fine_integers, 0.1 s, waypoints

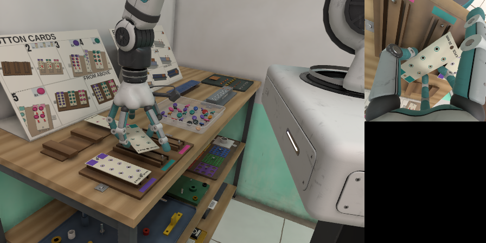R 445 -198 62, -2 0 -100, 76 65 -1, 63, tips 0 -39 147, 105 -34 136, 23 32 147, -23 32 147, -105 -34 135. Base. Camera 264 410 393, 9 -91 -41, -99 -13 8
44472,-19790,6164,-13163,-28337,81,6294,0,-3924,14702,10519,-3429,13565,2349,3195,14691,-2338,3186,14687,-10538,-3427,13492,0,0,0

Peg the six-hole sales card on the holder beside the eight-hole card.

43814,-19425,5978,-9697,-29701,119,4747,0,-3676,14633,10570,-3438,13475,2215,2923,14585,-2310,2929,14580,-10544,-3436,13483,34,44,0
